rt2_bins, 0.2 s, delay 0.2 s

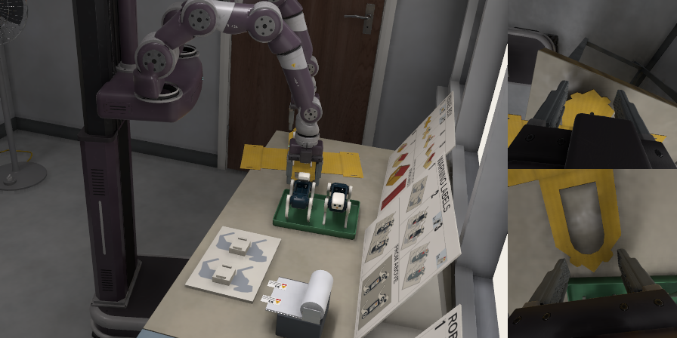R 481 -175 835, 1 0 -100, 100 -4 1, 72. L 493 202 839, 0 0 -100, 100 -3 0, 70. Base. Camera 346 -1619 1636, -1 88 -47, 100 4 5

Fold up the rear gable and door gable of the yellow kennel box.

0 128 128 128 128 128 128 81 128 128 128 128 128 128 81 128 128 128
